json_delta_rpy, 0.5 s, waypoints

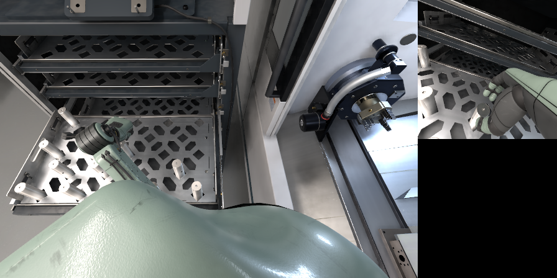R 116 597 165, -16 22 -96, 82 58 0, 53, tips 19 20 148, 31 92 150, 8 92 150, -13 48 80. Base. Head 45 57. Camera 79 50 811, 38 38 -84, 71 -71 0

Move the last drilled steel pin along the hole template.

{"arm": {"position": {"x": 1.4, "y": 0.7, "z": -27.2}, "rotation": {"roll": 0.4, "pitch": -0.5, "yaw": -0.1}, "thumb": {"thumb_x": 0.1, "thumb_y": 1.0, "thumb_z": 0.0}, "index": {"index_x": 0.0, "index_y": 0.1, "index_z": 0.0}, "middle": {"middle_x": 0.0, "middle_y": -1.0, "middle_z": -0.5}, "ring": {"ring_x": 0.1, "ring_y": -0.1, "ring_z": -0.6}}, "base": {"forward": 0.1, "left": 0.0, "turn_left": 0.0}}
